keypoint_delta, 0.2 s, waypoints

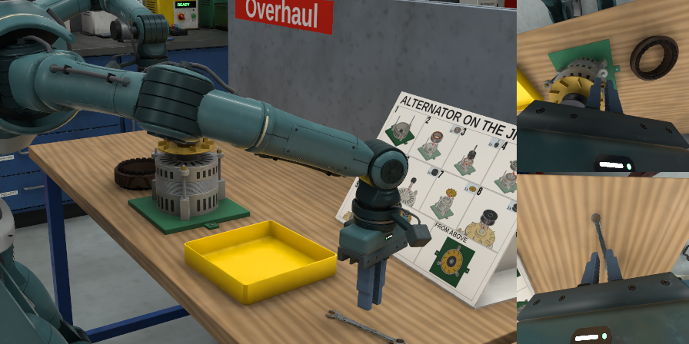R 169 491 904, -1 100 1, -70 0 -72, 14. L -221 369 1431, 0 100 0, -11 0 99, 9. Base. Camera 547, 0 31 95, 100 -1 0

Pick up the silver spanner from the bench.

R500504499500501501500501501 L500503500501500491499500509 B500500500
